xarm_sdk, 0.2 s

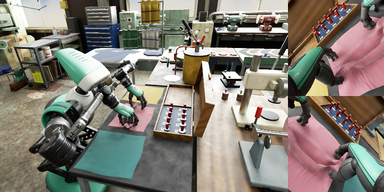R 460 -119 15, 1 0 -100, 100 9 1, 45, tips 15 17 124, 24 77 125, 6 77 125, -10 40 66, -21 39 60. L 471 62 15, 1 -1 -100, -97 25 -1, 58, tips 15 -12 124, 24 -86 125, 6 -84 125, -10 -40 66, -21 -39 60. Base. Camera 691 -884 606, -16 87 -47, 99 16 -3
right.set_servo_cartesian([460.0, -119.2, 15.2, 179.5, -0.2, 94.9])
right.set_gripper_position(399)
right.move_thumb(15.2, 17.1, 123.8)
right.move_index(24.1, 76.9, 125.1)
right.move_middle(6.0, 77.4, 125.3)
right.move_ring(-9.8, 40.1, 66.1)
right.move_little(-21.4, 39.1, 59.6)
left.set_servo_cartesian([471.3, 62.3, 14.9, -179.5, -0.6, -104.7])
left.set_gripper_position(512)
left.move_thumb(14.6, -12.3, 124.2)
left.move_index(23.7, -85.9, 125.3)
left.move_middle(5.9, -84.4, 125.1)
left.move_ring(-9.8, -39.9, 65.7)
left.move_little(-21.4, -39.1, 59.6)
base.move(0.0, 0.0, 0.0)

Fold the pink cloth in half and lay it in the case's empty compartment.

right.set_servo_cartesian([460.4, -119.0, 15.1, 179.5, -0.2, 94.9])
right.set_gripper_position(398)
right.move_thumb(15.1, 17.7, 123.6)
right.move_index(24.2, 77.1, 125.1)
right.move_middle(6.0, 77.6, 125.0)
right.move_ring(-9.9, 40.2, 66.2)
right.move_little(-21.1, 39.2, 59.2)
left.set_servo_cartesian([469.8, 62.7, 10.9, -179.6, -0.5, -104.9])
left.set_gripper_position(664)
left.move_thumb(14.6, 4.7, 123.2)
left.move_index(23.0, -85.1, 125.3)
left.move_middle(6.9, -87.4, 126.0)
left.move_ring(-9.8, -39.9, 65.9)
left.move_little(-20.9, -38.5, 58.9)
base.move(-0.1, 0.0, 0.0)
